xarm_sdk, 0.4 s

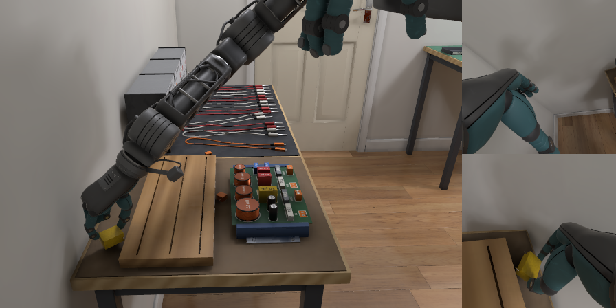R 667 -155 40, 7 -25 -96, 97 24 1, 22, tips 15 21 124, 15 72 125, 6 44 69, -10 40 61. L 449 242 459, 0 0 -100, -100 0 0, 96, tips 15 12 123, 21 -106 124, 4 -106 125, -13 -107 122. Base. Camera 702 497 514, -38 -81 -45, -90 43 -1
right.set_servo_cartesian([666.9, -154.9, 40.4, 179.4, 15.3, 103.5])
right.set_gripper_position(193)
right.move_thumb(14.7, 20.9, 124.3)
right.move_index(14.8, 71.8, 125.4)
right.move_middle(6.2, 43.6, 68.5)
right.move_ring(-9.9, 40.2, 60.7)
left.set_servo_cartesian([448.6, 242.4, 459.3, 180.0, 0.0, -90.0])
left.set_gripper_position(850)
left.move_thumb(15.1, 12.0, 123.1)
left.move_index(21.1, -105.7, 124.2)
left.move_middle(4.0, -106.2, 125.3)
left.move_ring(-12.5, -106.9, 121.5)
base.move(0.0, 0.0, 0.0)

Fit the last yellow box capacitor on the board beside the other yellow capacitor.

right.set_servo_cartesian([666.9, -154.6, 53.5, 179.4, 15.2, 103.5])
right.set_gripper_position(63)
right.move_thumb(15.6, 34.6, 121.6)
right.move_index(16.3, 58.4, 122.9)
right.move_middle(6.2, 43.7, 64.1)
right.move_ring(-9.9, 41.3, 57.6)
left.set_servo_cartesian([448.7, 242.5, 459.3, 180.0, 0.0, -90.0])
base.move(0.1, 0.1, 0.0)
